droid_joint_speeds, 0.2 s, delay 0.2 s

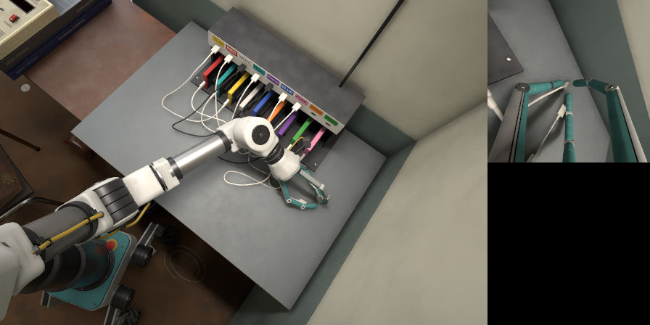R joints 25 -2 41 67 -72 -67 140, 427 -676 21, -17 -81 -56, -90 -10 42, 24, tips 0 -17 199, 15 8 199, -18 11 200. Torso joints 465. Base. Camera 180 -464 841, 32 3 -95, 33 -94 8

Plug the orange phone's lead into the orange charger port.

[0.00, -0.03, -0.01, 0.04, -0.01, -0.02, -0.01, 0.86, 0.000, 0.000, 0.000, 0.000, 0.000, 0.000, 0.015, -0.001, -0.001, 0.000, 0.000, 0.000, 0.00]
